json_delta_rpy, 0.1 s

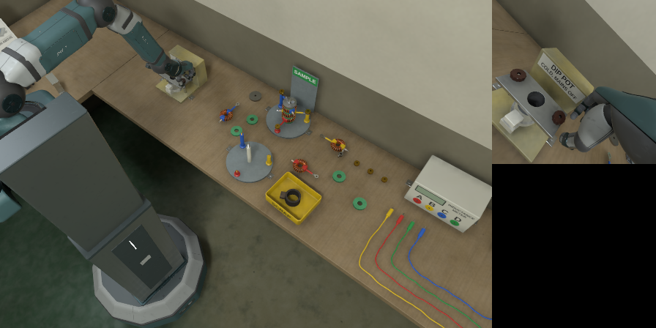R 169 -595 90, 0 0 -100, 16 -99 0, 18, tips 15 24 124, 15 70 125, 7 44 74. Base. Camera -831 27 1279, 39 -35 -85, -73 -68 -5

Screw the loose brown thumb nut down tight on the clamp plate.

{"arm": {"position": {"x": 5.6, "y": 1.0, "z": -0.4}, "rotation": {"roll": 0.0, "pitch": 0.2, "yaw": 0.8}}}
